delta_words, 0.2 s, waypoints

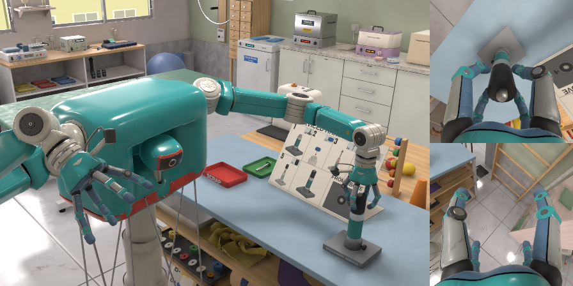R -172 423 684, 71 64 -29, -59 31 -74, 126, tips 0 -73 123, 72 0 123, 0 72 123, -72 0 123. L 439 685 1155, 0 100 0, -75 0 67, 51, tips 0 32 123, 32 0 123, 0 -32 123, -32 0 123. Base. Camera 869, 0 39 92, 100 0 0

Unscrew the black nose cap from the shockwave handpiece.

R right 0m500500500 L up 1 away 1 ccw 3 close 10t500495500i495500500m500505500r505500500 B500500500
